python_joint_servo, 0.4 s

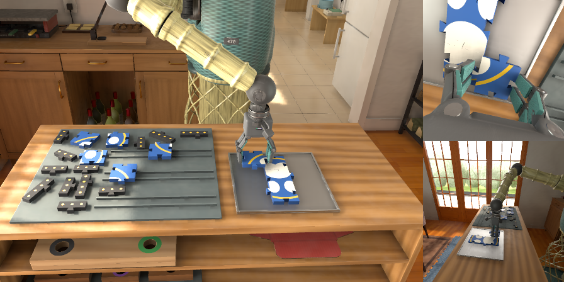R joints 107 15 57 101 -77 -60 -106, 685 80 46, 0 0 -100, 8 -100 0, 82. Torso joints 682. Base. Camera 1680 -42 725, -85 -2 -53, -3 100 2
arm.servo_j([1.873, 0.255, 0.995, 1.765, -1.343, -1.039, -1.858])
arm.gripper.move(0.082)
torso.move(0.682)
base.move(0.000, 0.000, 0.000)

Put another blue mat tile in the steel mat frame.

arm.servo_j([1.871, 0.249, 0.989, 1.764, -1.349, -1.037, -1.860])
arm.gripper.move(0.079)
